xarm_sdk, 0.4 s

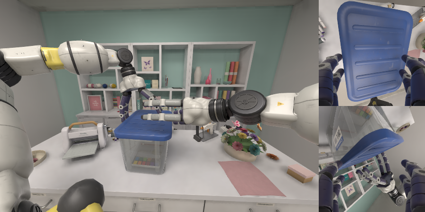R 544 397 317, -2 96 -28, -92 9 37, 202, tips 29 -117 235, 29 116 235, -29 117 235, -29 -117 235. L 538 574 284, 16 -21 -96, 56 -78 26, 202, tips 29 117 235, 29 -117 235, -29 -117 235, -29 117 235. Camera 142 63 499, 72 65 -25, 67 -74 0
right.set_servo_cartesian([543.5, 396.9, 316.6, 127.0, 62.0, -145.1])
right.set_gripper_position(850)
right.move_thumb(29.5, -116.7, 234.6)
right.move_index(29.5, 116.5, 234.7)
right.move_middle(-29.5, 116.5, 234.7)
right.move_ring(-29.5, -116.5, 234.7)
left.set_servo_cartesian([538.2, 573.6, 283.7, 164.7, -0.3, 35.8])
left.set_gripper_position(850)
left.move_thumb(29.5, 116.8, 234.5)
left.move_index(29.5, -116.7, 234.6)
left.move_middle(-29.5, -116.8, 234.5)
left.move_ring(-29.5, 116.8, 234.5)

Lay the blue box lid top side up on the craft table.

right.set_servo_cartesian([538.1, 406.2, 314.4, 127.3, 61.9, -144.9])
right.move_thumb(29.5, -116.6, 234.7)
right.move_index(29.5, 116.3, 234.7)
right.move_middle(-29.5, 116.3, 234.7)
right.move_ring(-29.5, -116.3, 234.7)
left.set_servo_cartesian([544.4, 564.4, 282.5, 164.5, -0.3, 35.8])
left.set_gripper_position(833)
left.move_middle(-29.5, -116.7, 234.6)
